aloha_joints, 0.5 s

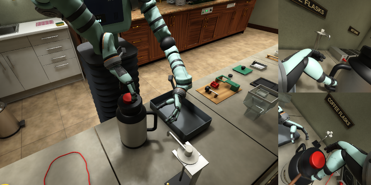R joints 117 35 -135 118 50 -47 143, 443 -95 1075, 0 1 -100, 99 13 0, 80, tips 13 -7 104, 18 86 105, 4 86 105. L joints 30 19 -33 60 116 -40 1, 516 31 945, -15 -89 -43, -99 17 0, 70, tips 12 2 105, 17 -80 105, 3 -80 105. Torso joints 413. Base. Camera 875 -280 1453, -68 37 -63, 51 86 -5
[0.521, 0.331, -0.568, 1.044, 2.032, -0.705, 0.010, 0.87, 0.012, 0.002, 0.105, 0.017, -0.080, 0.105, 0.003, -0.080, 0.105, 2.050, 0.616, -2.364, 2.057, 0.868, -0.814, 2.503, 0.99, 0.013, -0.007, 0.104, 0.018, 0.086, 0.105, 0.004, 0.086, 0.105, 0.413, 0.000, 0.000, 0.000]

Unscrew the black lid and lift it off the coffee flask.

[0.520, 0.333, -0.570, 1.050, 2.029, -0.702, 0.013, 0.87, 0.012, 0.002, 0.105, 0.017, -0.081, 0.105, 0.003, -0.080, 0.105, 1.948, 0.580, -2.160, 1.999, 1.377, -1.261, 2.734, 1.00, 0.013, -0.007, 0.104, 0.018, 0.086, 0.105, 0.004, 0.087, 0.105, 0.413, 0.000, 0.000, 0.000]
